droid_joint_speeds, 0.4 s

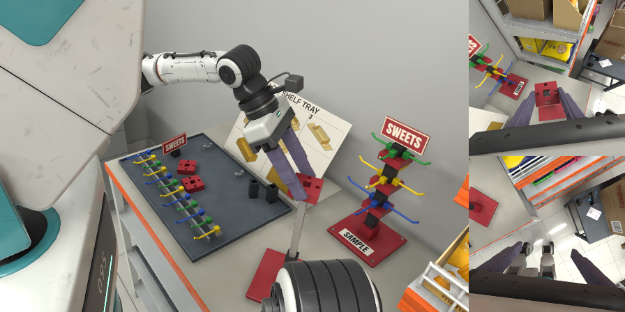R joints 103 40 -78 123 -71 101 -84, 334 -133 276, 0 0 -100, -17 -98 0, 128. L joints 103 72 -80 120 95 -73 18, 480 240 322, 48 -31 -82, -54 -84 0, 58. Torso joints 386. Base. Camera 239 -263 763, 16 80 -58, 99 -17 4

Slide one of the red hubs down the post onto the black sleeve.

[0.00, 0.00, 0.00, 0.00, 0.00, 0.00, 0.00, 0.00, -0.34, 0.11, -0.14, 0.16, -0.33, 0.35, 0.04, 0.63, 0.000, 0.000, 0.000, 0.000]
